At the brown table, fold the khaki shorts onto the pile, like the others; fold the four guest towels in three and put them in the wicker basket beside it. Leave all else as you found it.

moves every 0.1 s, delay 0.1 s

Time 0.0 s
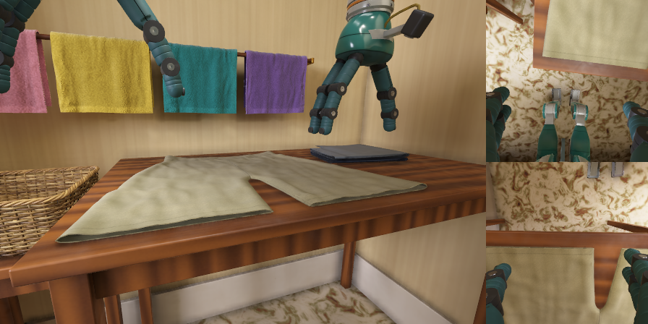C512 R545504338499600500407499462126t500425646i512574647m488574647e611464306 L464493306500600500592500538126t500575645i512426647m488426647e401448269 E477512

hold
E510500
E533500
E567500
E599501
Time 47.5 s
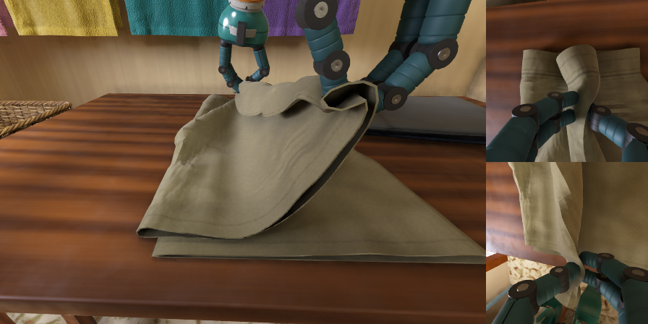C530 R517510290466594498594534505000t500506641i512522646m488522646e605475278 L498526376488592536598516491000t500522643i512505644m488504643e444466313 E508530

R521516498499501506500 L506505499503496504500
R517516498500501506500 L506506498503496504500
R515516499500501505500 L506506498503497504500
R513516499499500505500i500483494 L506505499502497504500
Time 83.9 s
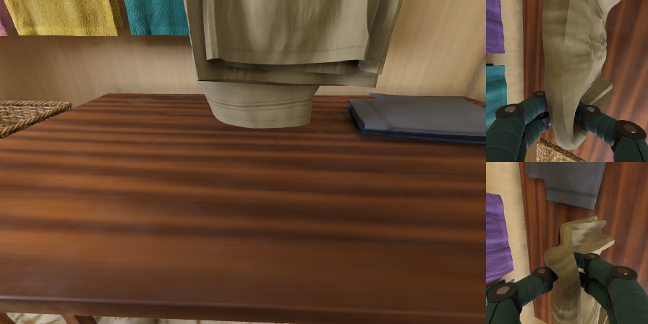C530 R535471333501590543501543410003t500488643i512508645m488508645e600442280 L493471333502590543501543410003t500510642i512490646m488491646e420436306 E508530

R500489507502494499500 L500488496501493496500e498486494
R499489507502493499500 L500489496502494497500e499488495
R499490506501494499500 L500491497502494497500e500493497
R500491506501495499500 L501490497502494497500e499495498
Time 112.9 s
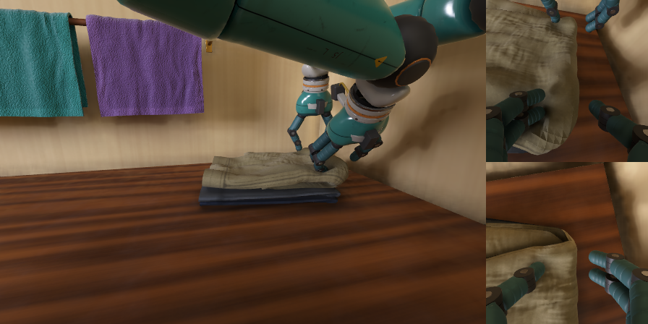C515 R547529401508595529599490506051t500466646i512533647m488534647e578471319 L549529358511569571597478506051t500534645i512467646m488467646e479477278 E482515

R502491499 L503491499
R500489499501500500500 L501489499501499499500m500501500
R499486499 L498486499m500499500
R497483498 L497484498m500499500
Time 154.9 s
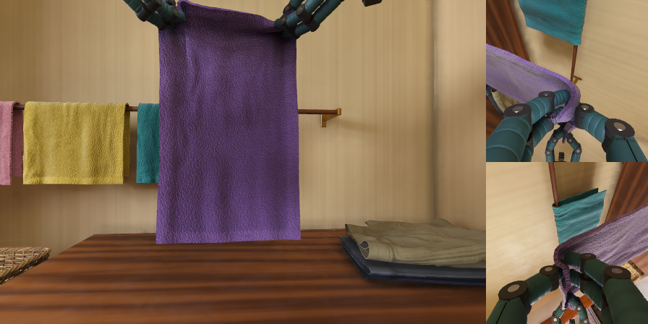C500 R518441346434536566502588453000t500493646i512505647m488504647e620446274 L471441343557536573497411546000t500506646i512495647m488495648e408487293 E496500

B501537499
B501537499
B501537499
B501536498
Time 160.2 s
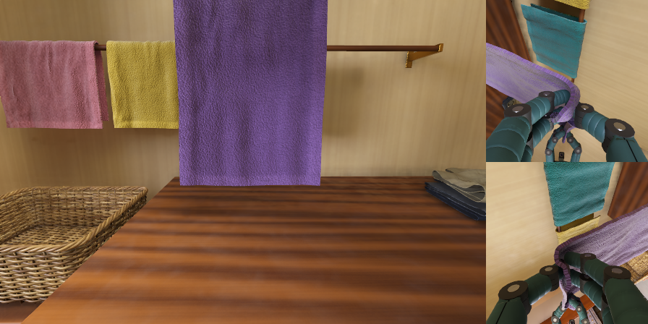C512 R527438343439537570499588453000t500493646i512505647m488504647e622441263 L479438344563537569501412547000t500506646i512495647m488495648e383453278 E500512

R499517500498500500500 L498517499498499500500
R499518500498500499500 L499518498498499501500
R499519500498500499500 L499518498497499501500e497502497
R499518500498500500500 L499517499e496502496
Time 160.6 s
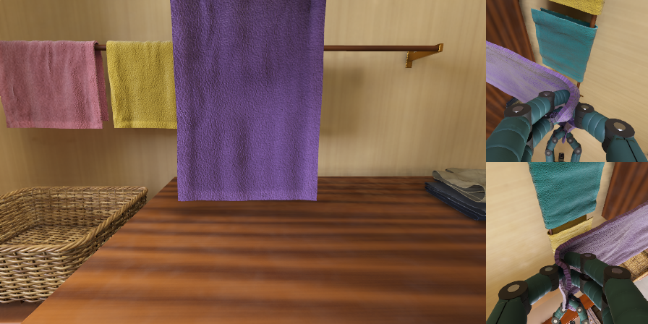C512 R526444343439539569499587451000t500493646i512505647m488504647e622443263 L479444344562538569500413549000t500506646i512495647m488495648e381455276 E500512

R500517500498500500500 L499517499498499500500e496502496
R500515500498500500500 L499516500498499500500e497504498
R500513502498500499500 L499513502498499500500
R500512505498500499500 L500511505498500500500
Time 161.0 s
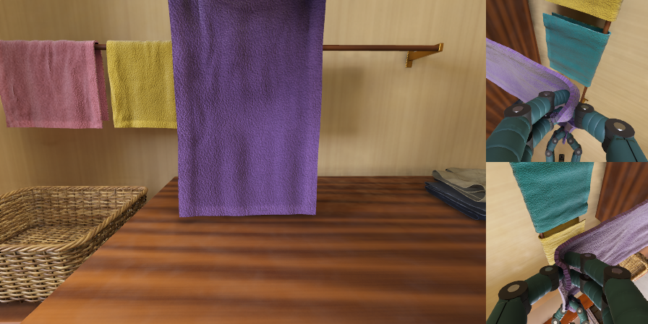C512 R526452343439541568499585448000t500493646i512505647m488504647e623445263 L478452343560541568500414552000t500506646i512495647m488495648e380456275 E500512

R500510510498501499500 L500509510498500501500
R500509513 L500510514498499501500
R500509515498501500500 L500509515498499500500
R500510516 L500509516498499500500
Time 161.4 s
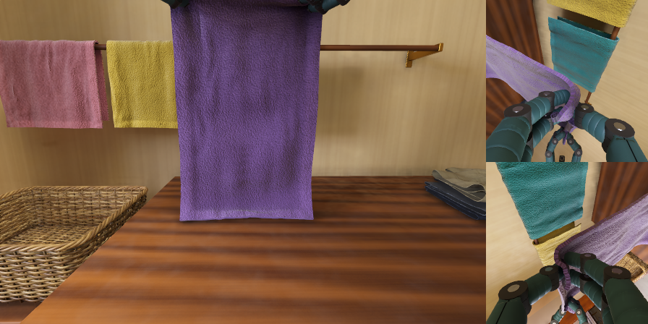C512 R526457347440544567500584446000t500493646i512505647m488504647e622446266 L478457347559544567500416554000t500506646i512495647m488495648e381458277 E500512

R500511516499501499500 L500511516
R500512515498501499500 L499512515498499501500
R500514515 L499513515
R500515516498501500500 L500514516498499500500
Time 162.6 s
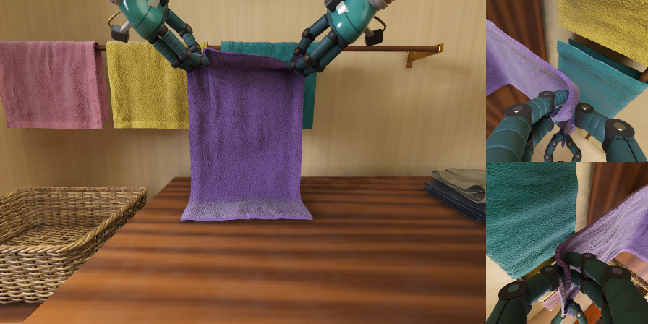C512 R526477368443551564500578437000t500493646i512505647m488504647e613454279 L479477369557551564500422563000t500506646i512495647m488495648e390468286 E500512

R500516515498501499500 L499516515497500500500
R500515514498500500500 L499515514
R501512513498500500500 L500513513498499501500
R501511511498501499500 L500511511
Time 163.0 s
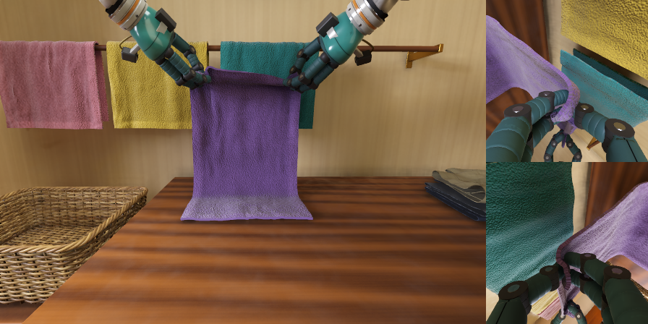C512 R526484375443554563500576435000t500493646i512505647m488504647e610458283 L478484375557554562500424565000t500506646i512495647m488495648e393471289 E500512

R501509509 L500508509499500500500
R500508506 L499507507499500500500
R500504503 L500504503
R501501501499500500500
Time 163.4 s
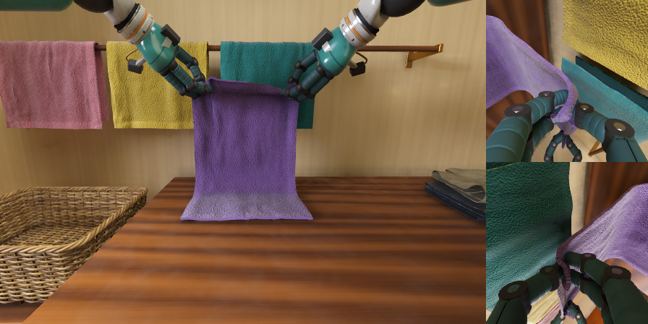C512 R526488379444555562500575434000t500493646i512505647m488504647e607460286 L478488379557555561501426567000t500506646i512495647m488495648e396473291 E500512

hold
R500499500
hold
hold
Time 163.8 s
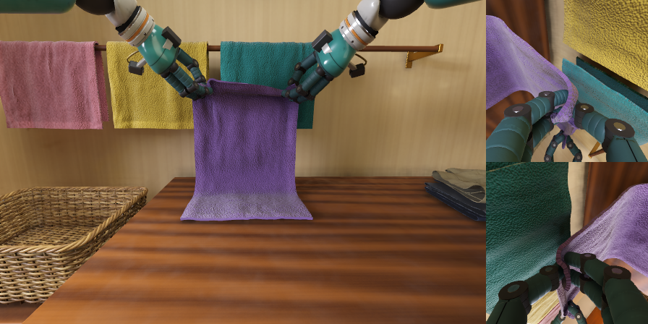C512 R526489379444556561500574433000t500493646i512505647m488504647e607460286 L479488379556555561501426567000t500506646i512495647m488495648e396473291 E500512

hold
hold
hold
hold
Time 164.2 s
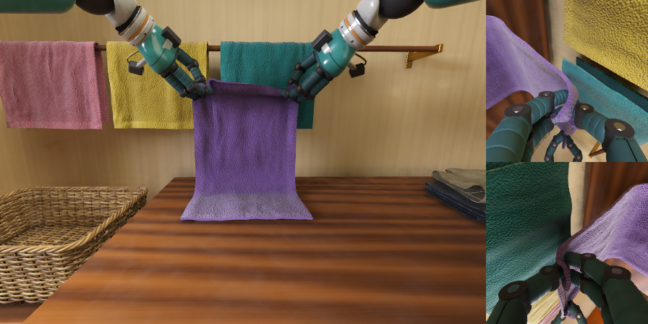C512 R526488380444556561500574433000t500493646i512505647m488504647e607460286 L478488379556555561501426567000t500506646i512495647m488495648e396473291 E500512

hold
hold
hold
hold
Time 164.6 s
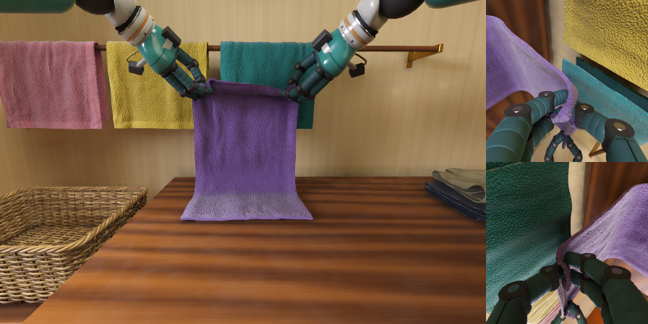C512 R526488380444556561500574433000t500493646i512505647m488504647e607460286 L478488379556555561501426567000t500506646i512495647m488495648e396473291 E500512

R500503496 L500503496499499500500
R500507491499501500500 L500507492498499500500
R500510488498501500500 L500510488498500500500
R500511486497500500500 L500511486498500500500
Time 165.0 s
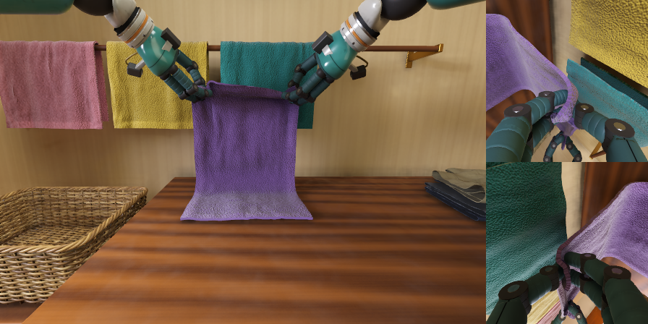C512 R526490377445556561500574432000t500493646i512505647m488504647e608460285 L478490377556557561500427568000t500506646i512495647m488495648e395473290 E500512

R500513483497500500500 L499513484497500501500
R500515482497500499500 L500514482497500501500e490499493
R501516481497500499500e508498493 L500515481497499500500
R500516479497501500500 L500515480496499500500
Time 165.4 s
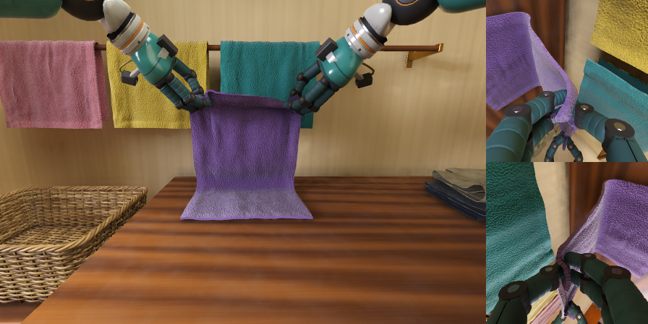C512 R526496370445559559500571429000t500493646i512505647m488504647e611460283 L478496370555559559500429571000t500506646i512495647m488495648e391474288 E500512

R500515479497501500500 L500516479496500500500
R500519478496500499500 L500518478496500501500
R500518479496500499500 L500518479497500501500
R500518478496501500500 L500518479496499500500
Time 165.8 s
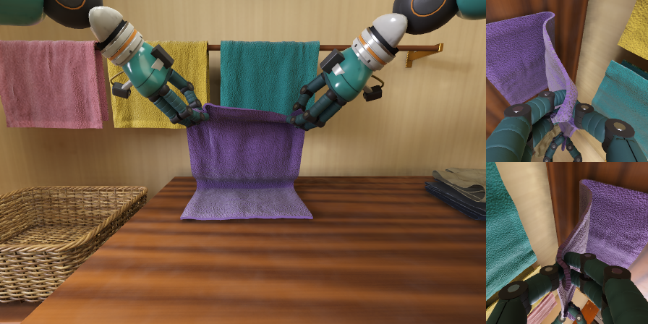C512 R526503361446562557500567426000t500494646i512505647m488504647e614460280 L479503361554563556500433574000t500506646i512495647m488495648e387475284 E500512

R500518478496501500500 L500517479496499500500
R500517479497500499500 L500517479497500501500
R500517480497500499500 L500517480497500501500
R500517481496500499500e504501496 L500517481497500501500
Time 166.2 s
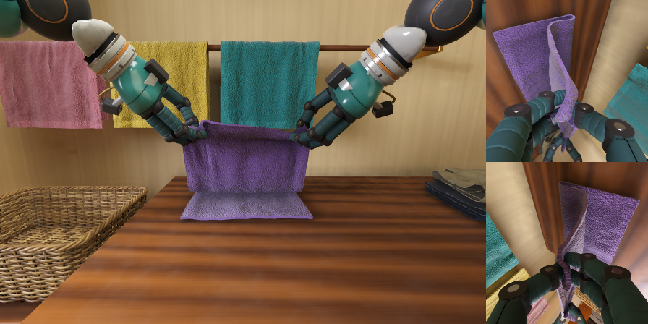C512 R526511351447565554500564423000t500494646i512505647m488504647e617462277 L478511352553566554500437577000t500506646i512495647m488495648e384477281 E500512

R500517482e504502496 L501516481497500500500
R500516482497501499500e503503497 L501517481497499500500
R500518481497501499500 L500518481497499501500
R500518481497501499500 L500518481497499501500
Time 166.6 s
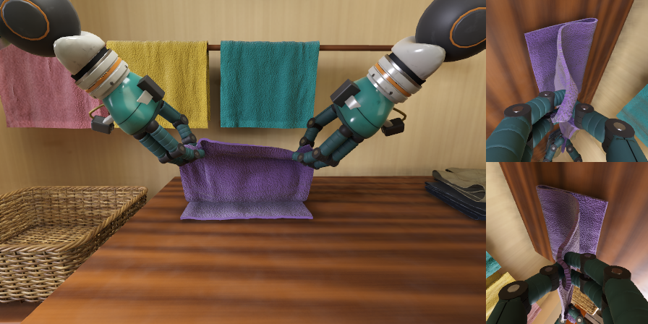C512 R526518344448568552500561420000t500494646i512505647m488504647e619464275 L479517344553568552500439580000t500506646i512495647m488495648e382480279 E500512

R500519480497501499500 L500519481496499501500
R499519480497500499500 L500519480496499501500e497504496
R500520480497500499500 L500519480497500502500
R500520481497501499500 L500519481497500502500
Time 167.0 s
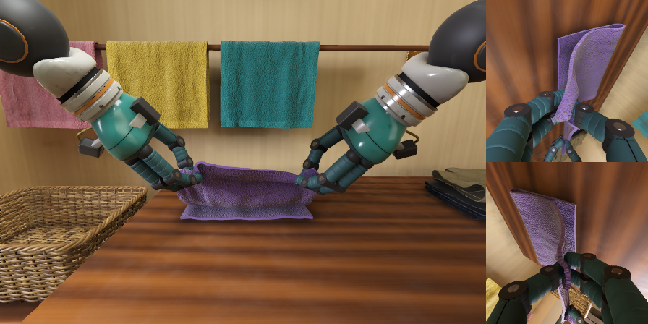C512 R525526336449570549500557418000t500494646i512505647m488504647e621467274 L478525336551571549499444583000t500506646i512495647m488495648e381483277 E500512

R500518481497501499500 L501519482497499501500
R499518482497501498500 L501518482497499501500
R500517483497501498500e500506500 L500517483498499501500
R500515484e500505499 L500516484498499501500
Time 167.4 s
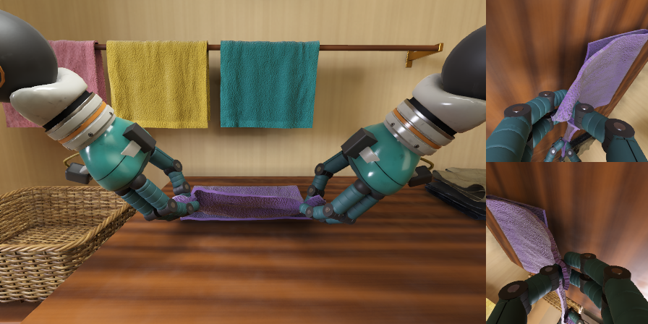C512 R525535327452574547500553415000t500494646i512505647m488504647e621472273 L479534327549574546500447585000t500506646i512495647m488495648e380486275 E500512

R500514487498500499500 L501514486498500501500
R500513488498500499500 L501512488498500501500
R500510490498501499500 L500510490498499501500
R500507492 L499507492
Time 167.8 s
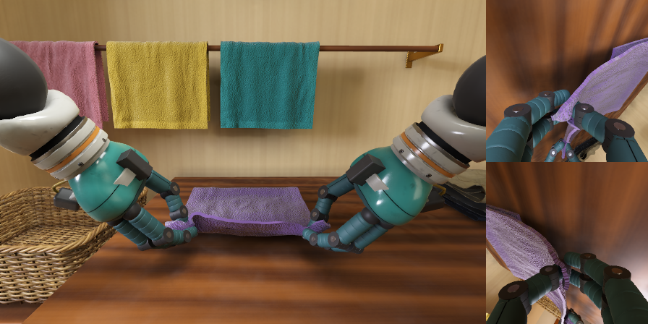C512 R525541321453576545500551414000t500494646i512505647m488504647e622475273 L479541321547576545500449586000t500506646i512495647m488495648e380490274 E500512

R500505495 L500504495
L500502499
hold
hold
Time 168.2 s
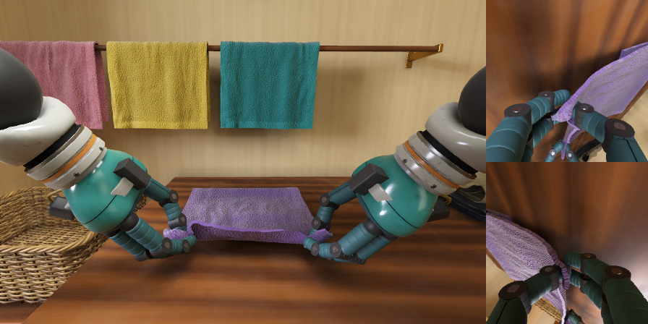C512 R525543319453576545500550414000t500494646i512505647m488504647e622476272 L479542319547576544500450587000t500506646i512495647m488495648e380492273 E500512

hold
Rt500525485i500481490m500481490 Lt500474485i500521489m500523488
R500499500t500510493i500495496m500495496 Lt500490493i500506496m500508495
Rt500479502i500522502m500522502 Lt500521501i500479501m500477501
Rt500460501i500538501m500539501 Lt500543500i500462501m500459500
Rt500459501i500545500m500547500 Lt500544501i500454500m500459500
Rt500469498i500536498m500532498 Lt500531498i500468498m500473498
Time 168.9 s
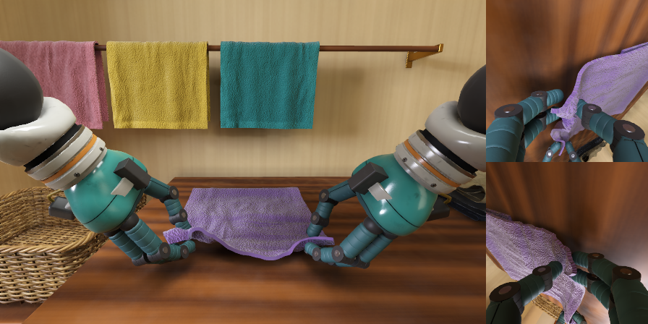C512 R525542319453576545500551414024t500478647i512518648m488520648e622476272 L479542319547576544500450587026t500523647i512481648m488478649e380492273 E500512

Rt500485498i500535498 L500501499499500500500t500513498i500476498m500485497
Ri500534497m500510499 Li500477498
Ri500536497m500509499 Li500476498m500496499
Ri500538496m500508499 Li500475498
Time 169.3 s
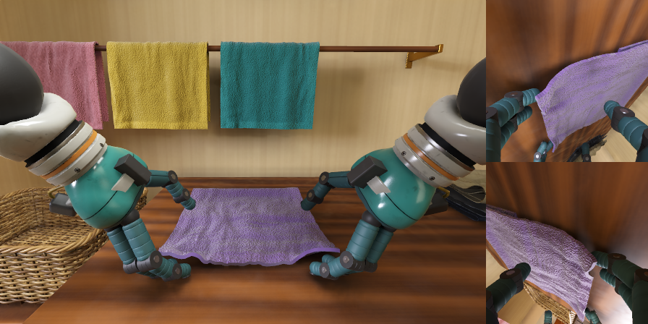C512 R525541320453576545500551414076t500448646i512534645m488547647e622475273 L479541320547576545500450586080t500552645i512461646m488450647e380491273 E500512

Ri500539496m500508499 Li500474497
Ri500541495 Li500473497
Ri500543494 Li500472497
Ri500544493 Li500471497
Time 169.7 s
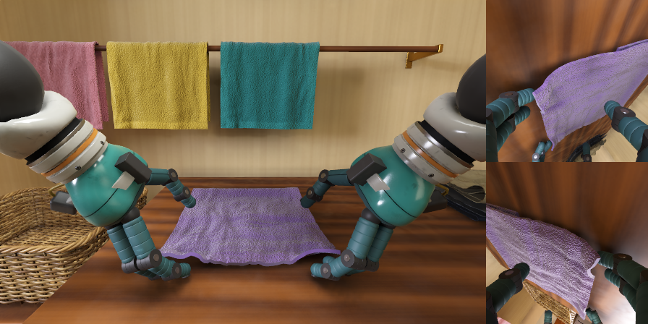C512 R525540320453576546500551414082t500447646i512539645m488552646e622475273 L479541320547576545500450586083t500553645i512457645m488449646e380491274 E500512

Ri500546492 Li500470496
Ri500547492 Li500469496
Ri500547491m500501501 Li500468496
Rm500499501 Li500467495
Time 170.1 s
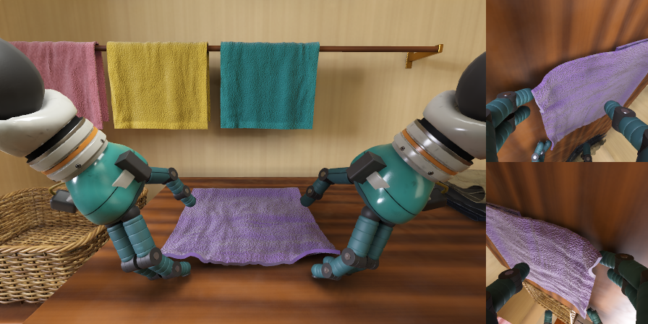C512 R525540321453576546500552414084t500447646i512542645m488556646e622475273 L479540320547576545500450586084t500553645i512454646m488449646e380491274 E500512

Ri500547490m500496501 Li500467495
Ri500547489m500496500 Li500466494
Ri500548489 Li500466494
Ri500549488 Li500465493
hold
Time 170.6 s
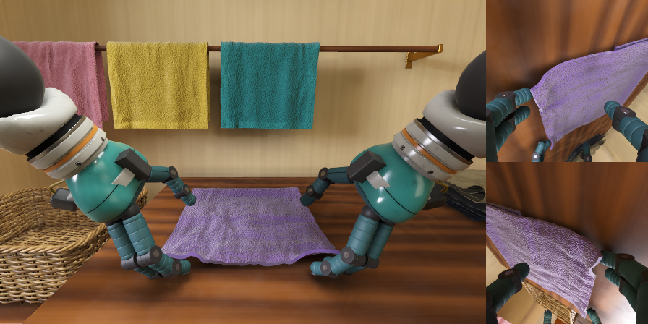C512 R525539321453576546500552414083t500447646i512543645m488552646e622475273 L479540320547576545500450586085t500553645i512452646m488449646e380491274 E500512

Ri500549488
Ri500549487 Li500465493
Ri500550487
Li500465492
Ri500549487 Li500465492
hold
Li500464492
hold
Li500464491
Li500464491
Li500463491
hold
hold
Li500463490
hold
Li500463490
Li500463490
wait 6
L499511496
hold
Ri500549487
hold
hold
R502513494
R502512494 L499510495
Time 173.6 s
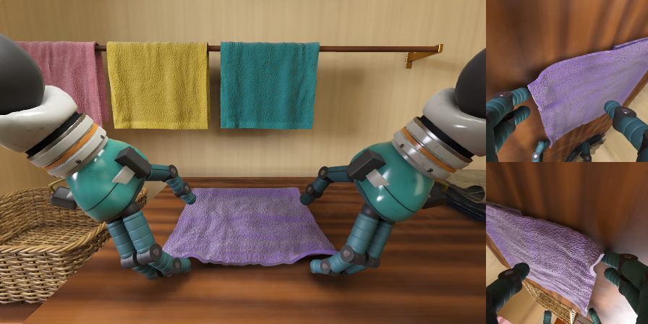C512 R525539321453576546500552414084t500447646i512545645m488552646e622474273 L479539320547576545500450586087t500553645i512449646m488449646e380490274 E500512

hold
R502511495 L499509496
R502511494i500547486 L499509496
R502511494 L499509495i500466491
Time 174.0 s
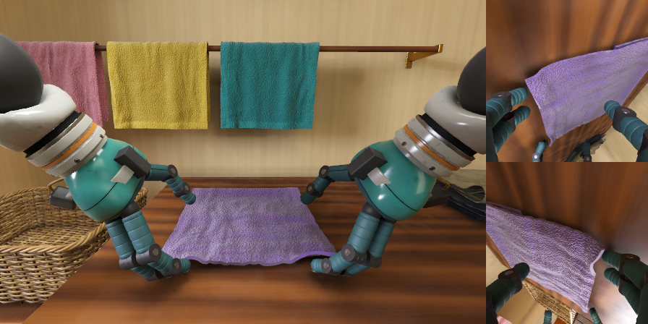C512 R525539320453576545500551414086t500447646i512549645m488552646e622474273 L479539320547576544500450586088t500553645i512447646m488449646e380490274 E500512

R503511494498500500500 L498508494
R504510492i500542487 L497508493498500501500i500468491
R506510490497501499500i500539488 L495508491497500501500i500470492
R508510488496501499500i500536490 L493507489496500501500i500473492
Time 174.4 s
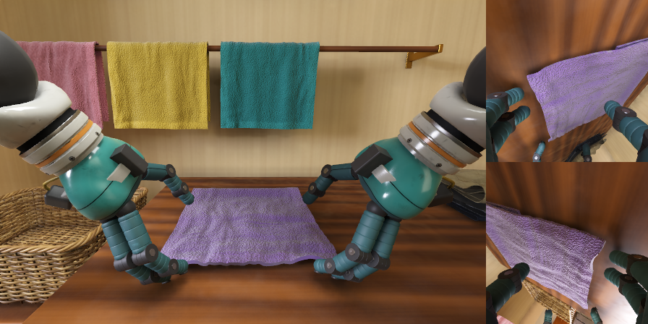C512 R526538319453576544500550413090t500447646i512556644m488552646e622473272 L478539319547577543500451587090t500553645i512442645m488449646e379490274 E500512

R510509486495500499500i500532491 L491506487496500501500i500476493e493493494
R511508485495500499500i500529492 L490506487495500501500i500479494
R511508486495501498500i500525493 L491504486495500501500i500485496
R511506487495501498500i500521494 L491503487495500502500i500489498
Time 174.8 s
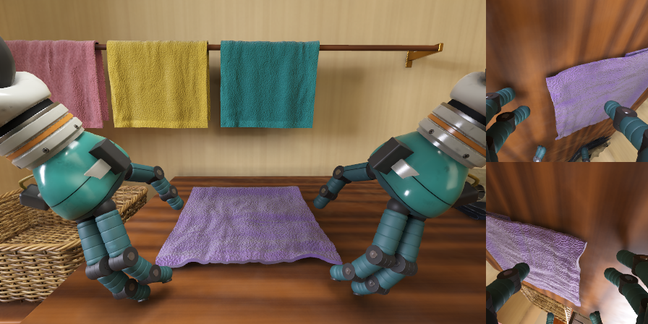C512 R529537314454580539500543410094t500447646i512565644m488552646e624470269 L475538314546580538500457590095t500553645i512432644m488449646e377485272 E500512

R509505488495500498500i500515496 L492501490495499502500i500497500
R507503491495500499500i500508498e500493497 L494499492495499501500i500504502
R504500496495500499500i500499501 L497496496495500501500i500515504
R501496500496501498500i500488504 L499495500495500502500i500520503
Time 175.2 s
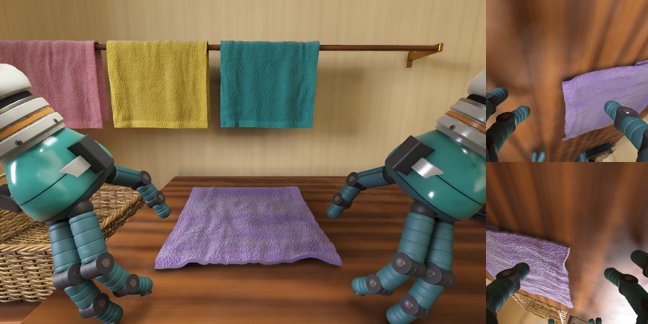C512 R532538310456584532500535406101t500447645i512578641m488552646e626467267 L472538310544584532499464593098t500553645i512428643m488449646e375483270 E500512

R499493504495501496500i500478505 L501493504495499504500i500517502
R498489507495501495500i500478504 L502490507495499505500i500511501
R498487510495502495500 L502487510495498506500
R498486512495502494500i500492501 L502486513495498506500
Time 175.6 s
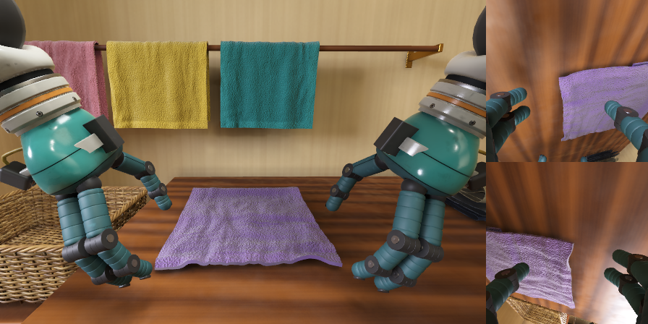C512 R532534311461588526500529404091t500447645i512557646m488552646e623464270 L472534311539588526500471596088t500553645i512447646m488449646e377480273 E500512

R497485514495502493500 L504486514495498507500
R496486515495502492500 L504487515494498508500
R496489515495502492500 L504489515495499507500
R496492515495501493500 L503492515495499507500
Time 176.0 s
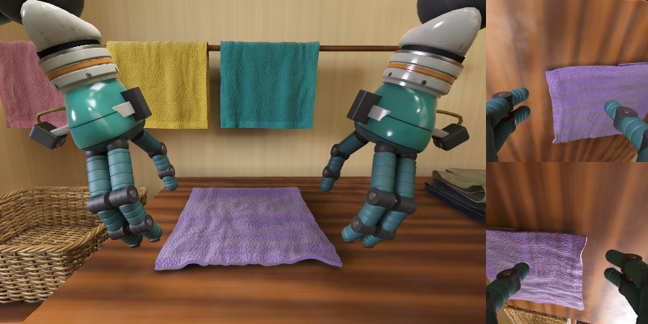C512 R531528317472594520500521402088t500447646i512552646m488552646e617461277 L473528318528594520500479598088t500553645i512448647m488449646e385477282 E500512

R496496515496501494500e481494516 L503497515496499506500
R496500516496501494500 L504500516496499506500
R495502517496501494500 L505503517496499506500
R494504518496501495500 L506504519496499505500
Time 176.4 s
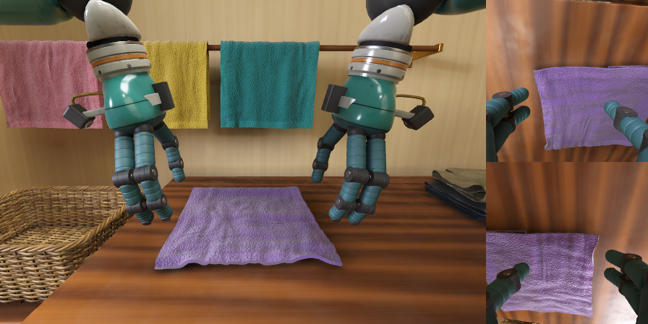C512 R529527324481597514500514401088t500447646i512552646m488552646e609459284 L475527324519597514500486599088t500553645i512448647m488449646e393476289 E500512

R493505520496501495500 L507505520496499505500
R493506521496501494500 L507506521496499506500
R493507521496500494500 L507507521496500506500e524497513
R493508521496500495500 L507507521497500505500
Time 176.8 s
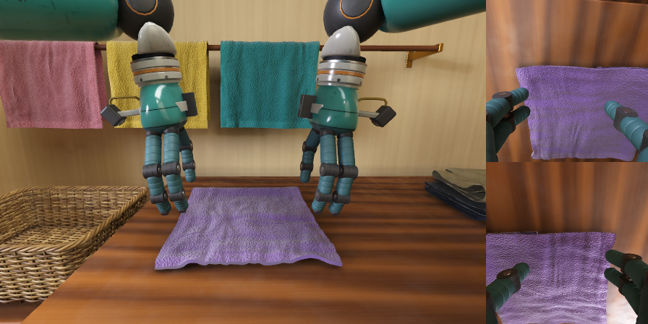C512 R527529333489599508500508400088t500447646i512552646m488552646e600460291 L477529333511599508500492600088t500553645i512448647m488449646e403476295 E500512

R493507521497501496500 L507507521497500504500
R493507519498501496500 L507507520497500504500
R494506518498500496500 L506506518497500504500
R495505516498500496500 L506506515498500504500
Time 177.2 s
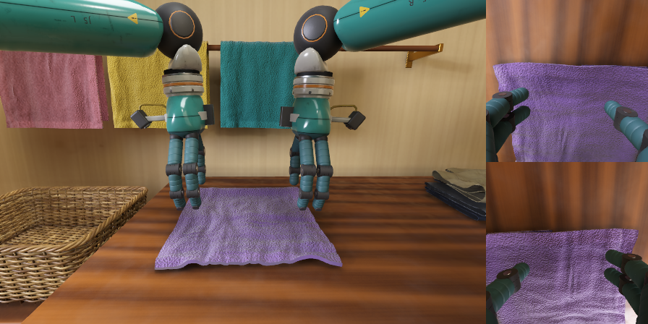C512 R524531340495600503500503400088t500447646i512552646m488552646e589463297 L480531340505600503501497600088t500553645i512448647m488449646e413476300 E500512

R496504513498500497500 L505505512498499503500
R496504509498500498500 L503503509499499502500
R498502505499500498500 L502502505500500501500
hold
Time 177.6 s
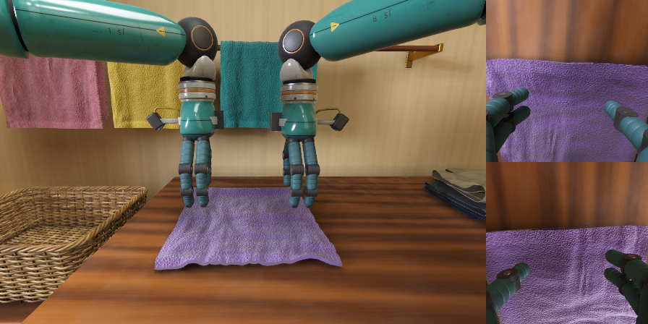C512 R522533346500600499500499400088t500447646i512552646m488552646e581465300 L482533346500600499500501600088t500553645i512448647m488449646e421476302 E500512

hold
R500501499 L500500500
hold
R500504500 L500503501
